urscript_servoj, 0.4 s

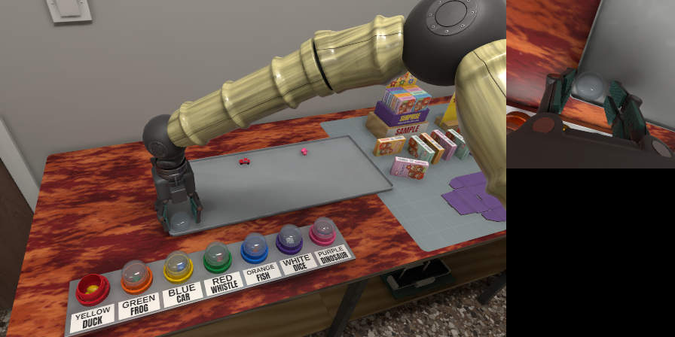R joints 120 4 46 86 -51 -57 56, 779 107 35, 0 0 -100, 3 -100 0, 61. Torso joints 506. Camera 238 147 647, 70 -29 -66, -35 -94 3
servoj([2.0876, 0.0641, 0.8021, 1.5013, -0.8854, -0.9968, 0.9836])
rq_move(116)
set_torso([0.506])

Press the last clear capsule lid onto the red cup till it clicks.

servoj([2.0869, 0.0639, 0.8020, 1.5005, -0.8851, -0.9970, 0.9829])
rq_move(169)
